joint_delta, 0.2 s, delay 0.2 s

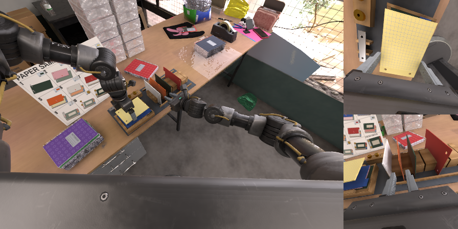R joints 45 23 -80 93 1 -29 53, 599 30 838, 65 63 -41, 71 -71 3, 26. L joints 98 28 -126 107 -57 -2 -58, 486 234 849, 0 0 -100, -69 -72 0, 100. Torso joints 746. Base. Camera 120 2 1427, 52 1 -85, 2 -100 0

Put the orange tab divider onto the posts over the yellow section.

R502498506491484506520500 L495501498498503497478492
